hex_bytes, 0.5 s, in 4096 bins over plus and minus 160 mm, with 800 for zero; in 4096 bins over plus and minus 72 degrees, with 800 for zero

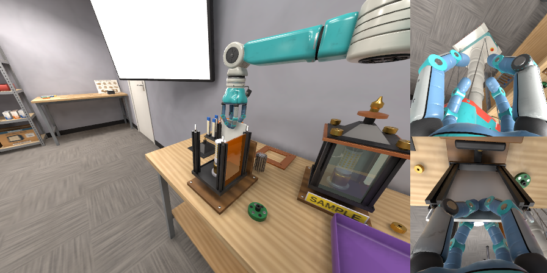R 97 163 463, -1 100 -6, 0 -6 -100, 3, tips 0 -8 122, 8 0 122, 0 9 122, -7 0 122. L -372 -16 3, -2 100 -1, -44 0 90, 35, tips 0 24 123, 24 0 123, 0 -25 123, -24 0 123. Base. Head -16 24. Camera 1167, 0 41 91, 100 0 0

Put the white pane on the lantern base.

8107F1946800800800FFF8007F3801800800800800800800800800800800800800800800800B81800800800800800800800800800800800800800800800800800
